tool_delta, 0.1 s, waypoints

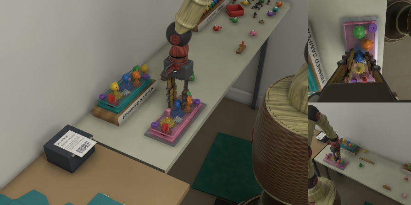R 66 863 1089, 1 100 0, 85 0 -53, 31. Base. Camera 931, -1 62 78, 100 2 0

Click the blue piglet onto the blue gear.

R500500500500500500508 B500500500
